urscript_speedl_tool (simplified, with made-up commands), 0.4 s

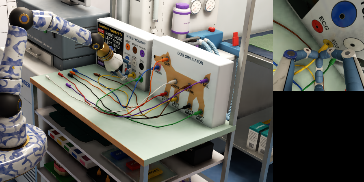R -9 786 1953, 55 76 36, 79 -33 -51, 4, tips 0 -9 134, 9 5 131, -8 7 134. Base. Camera 842, 2 40 92, 100 -5 0

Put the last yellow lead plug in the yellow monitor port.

speedl(in_tool([0.009, 0.007, 0.007, 0.00, 0.00, 0.00]), a=5)
rq_move(254)
set_thumb([0.000, 0.000, 0.000])
set_index([0.000, 0.000, 0.000])
set_middle([0.000, 0.000, 0.000])
set_base([0.000, 0.000, 0.000])
